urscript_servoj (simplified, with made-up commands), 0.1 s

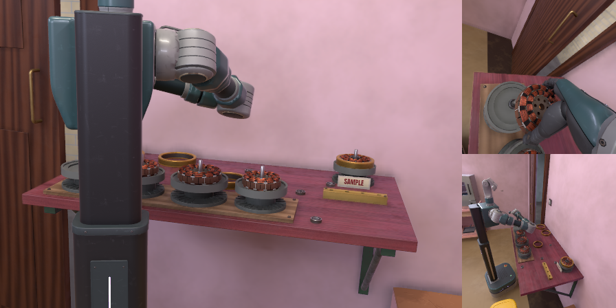R joints 64 28 -78 130 38 -88 64, 406 71 160, 0 0 -100, 86 50 0, 96, tips 15 -10 123, 21 114 118, 4 115 121, -13 111 119, -28 108 100. Torso joints 737. Base. Camera -1071 -97 478, 96 -14 -24, -13 -99 4
servoj([1.1205, 0.4839, -1.3663, 2.2648, 0.6559, -1.5318, 1.1113])
rq_move(0)
set_thumb([0.015, -0.010, 0.123])
set_index([0.021, 0.114, 0.118])
set_middle([0.004, 0.115, 0.121])
set_ring([-0.013, 0.111, 0.119])
set_little([-0.028, 0.108, 0.100])
set_torso([0.737])
set_base([0.000, 0.000, 0.0000])

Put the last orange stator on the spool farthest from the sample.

servoj([1.1289, 0.4136, -1.3732, 2.2402, 0.6603, -1.5386, 1.1030])
rq_move(4)
set_thumb([0.014, 0.019, 0.126])
set_index([0.020, 0.101, 0.123])
set_middle([0.004, 0.104, 0.123])
set_ring([-0.012, 0.106, 0.121])
set_base([0.000, 0.000, 0.0001])
